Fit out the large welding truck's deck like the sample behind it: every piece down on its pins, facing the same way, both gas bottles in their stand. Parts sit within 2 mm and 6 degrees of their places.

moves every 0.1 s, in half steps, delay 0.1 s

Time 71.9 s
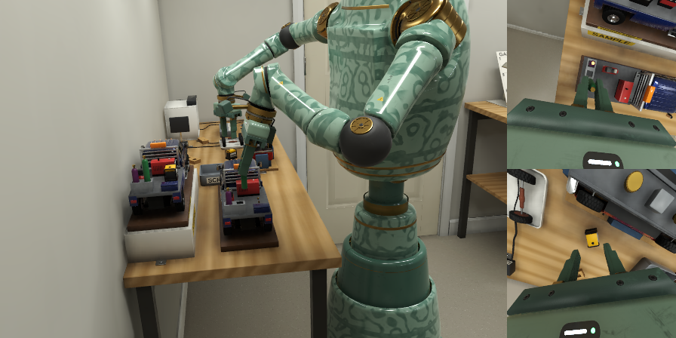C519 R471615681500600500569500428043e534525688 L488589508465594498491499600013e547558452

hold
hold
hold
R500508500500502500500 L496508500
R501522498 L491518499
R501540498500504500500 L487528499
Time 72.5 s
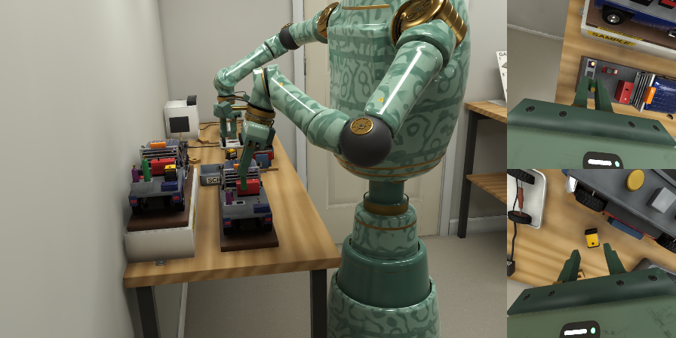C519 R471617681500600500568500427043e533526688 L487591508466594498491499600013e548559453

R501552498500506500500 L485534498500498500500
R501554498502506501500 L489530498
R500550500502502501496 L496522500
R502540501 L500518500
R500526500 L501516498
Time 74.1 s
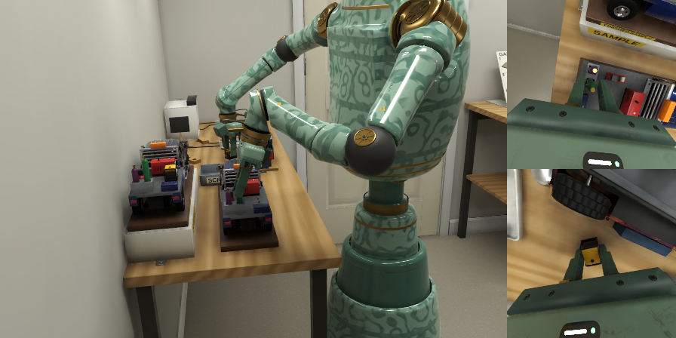C519 R471631681499600500566500425029e531534685 L484601507466594497490499600025e551564455

R501446477 L501494498
R500436455 L501492498
R503438428501496498500 L504484500
R503446409501492498500 L509474501
R501454397498488499500 L516454501
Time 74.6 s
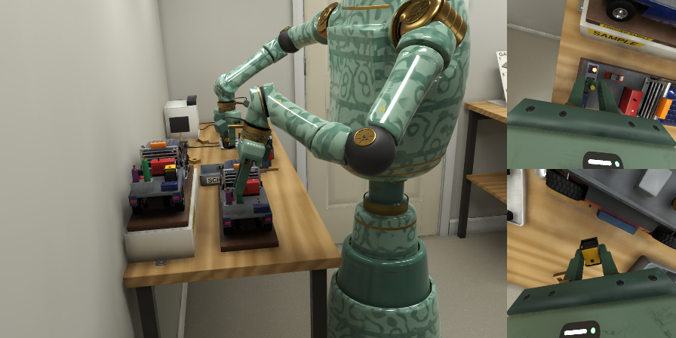C519 R471616669499600501568501426029e532527687 L485598507465594497490499600025e550563454

R500460391498486499500 L524438496
R500466391498482499500 L527444477
R500468391500480500500 L528458452
R503470391500478500500 L532474428e546478446
R504470389500478500500e455526467 L531484413e564480444
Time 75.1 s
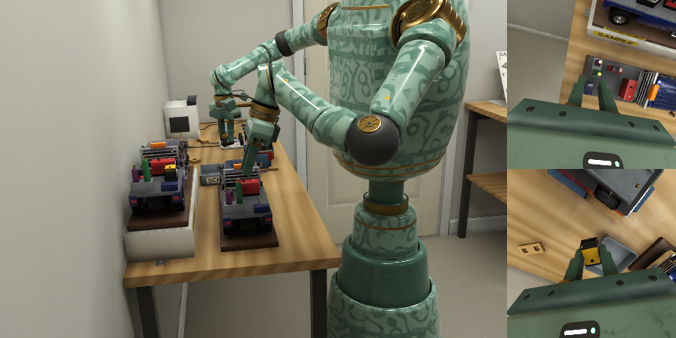C519 R471606640499600500578501438029e525533682 L491585500465594497490499600025e554555444

R506472390498480499500 L531490406e574478443
R506472390498480499500 L528492404
R510472390500478500500 L526496410
R513472390500478500500 L521496421
R515472391500480500500 L517496442
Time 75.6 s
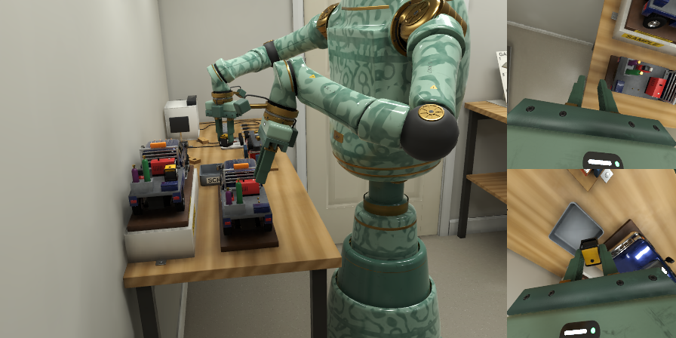C519 R473599610500600500589500455029e511540669 L499583476465594498491499600025e574548431

R516472392500478500500 L511498464
R520472394498478499500 L505500484
R522472393498480499500 L500500496
R525472393500480500500
R528470392500478500500
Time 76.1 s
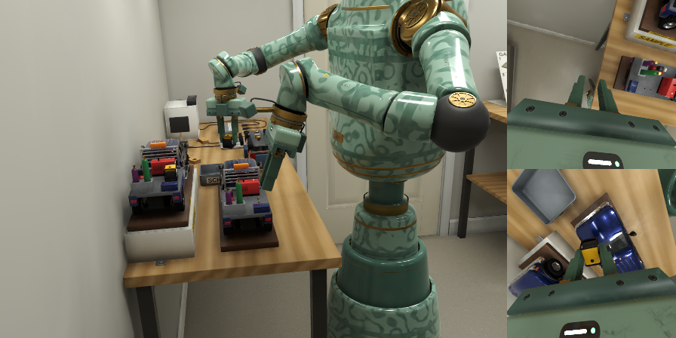C519 R478592581500600500596500473029e497541648 L500583469465594497491499600025e578545429

R530470393498478499500
R533472395498478499500e471494404
R533474395500478500500e477494398
R533478395500480500500e484492398
R536486395498482499500e492494396
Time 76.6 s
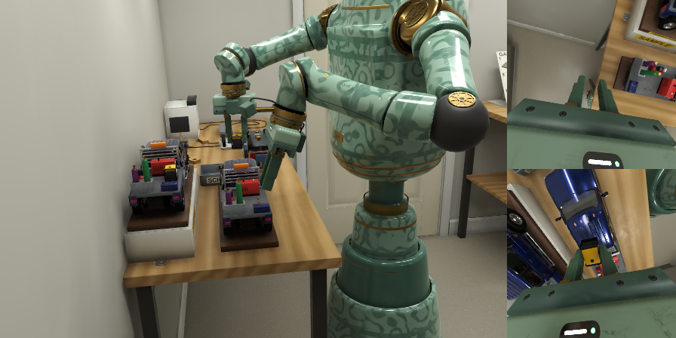C519 R486584553501600501600500493029e489538621 L500583469465594497490499600025e578545429

R536494395497482501500e501500397
R535512397499484502500e514514400
R532532404499488502500
R523554430497492501500
R514566455
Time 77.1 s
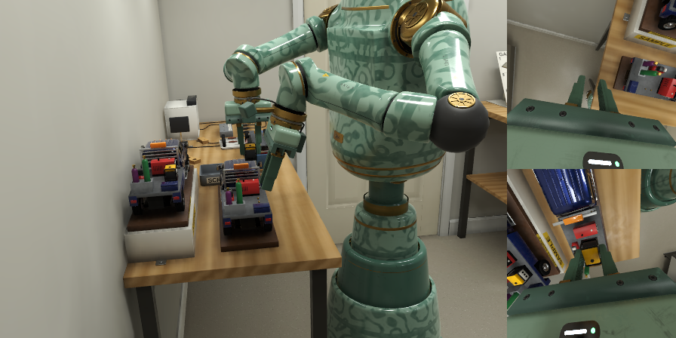C519 R495588525500600501600500507029e493543596 L500583469465594497490499600025e578546429

R506560480
R503548495
R502530501
R499516502500500500500
R499506502
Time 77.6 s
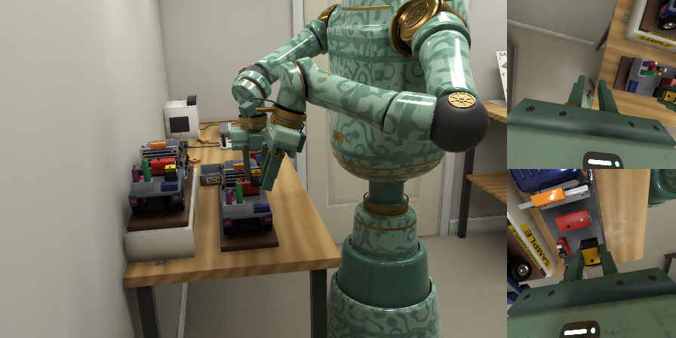C519 R497600521500600500600500508029e497550594 L500583469465594497490499600025e578546429

hold
hold
hold
hold
R502510501
R503522502
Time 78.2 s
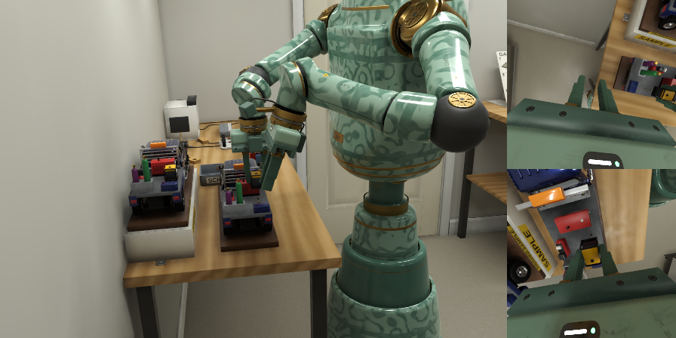C519 R497602521500600500600500508029e497550594 L500583469465594497490499600025e578546429

R504532500
R504538500498500499500
R502532501e515524502
R502522501e513518501
R502512501
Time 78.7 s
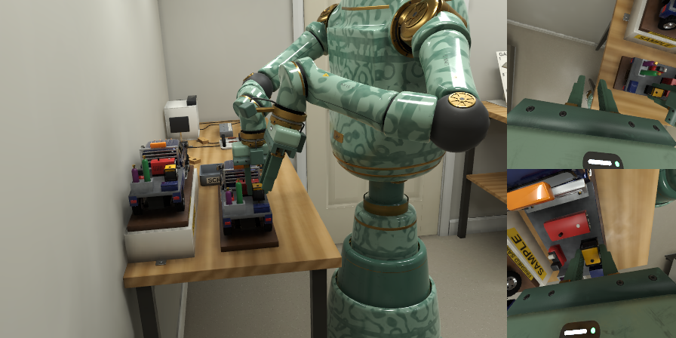C519 R497610521501600499600499508029e501556594 L500583469465594497490499600025e578545429

R502508501
R500504500
R500502500
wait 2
R500498500500500500512
R500496500
